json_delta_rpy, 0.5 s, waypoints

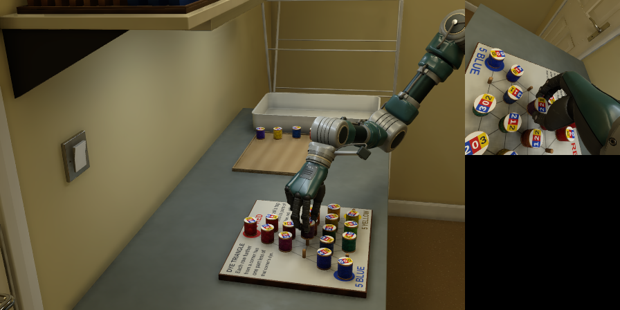R 675 -209 76, 5 0 -100, 99 12 5, 24, tips 15 27 125, 24 66 126, 7 67 125, -10 43 56, -22 42 51. Base. Camera 1589 512 708, -64 -68 -37, -72 69 -4

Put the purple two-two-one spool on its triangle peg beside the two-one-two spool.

{"arm": {"position": {"x": -0.3, "y": -0.4, "z": -23.9}, "rotation": {"roll": 0.0, "pitch": -0.1, "yaw": 0.0}, "grip": 0.10, "thumb": {"thumb_x": 1.3, "thumb_y": 15.0, "thumb_z": -4.0}, "index": {"index_x": -1.2, "index_y": -7.2, "index_z": -1.7}, "middle": {"middle_x": -0.2, "middle_y": -6.7, "middle_z": -2.4}, "ring": {"ring_x": -0.1, "ring_y": 0.2, "ring_z": -0.1}, "little": {"little_x": 0.7, "little_y": -0.9, "little_z": 0.7}}, "base": {"forward": 0.1, "left": 0.1, "turn_left": 0.0}}
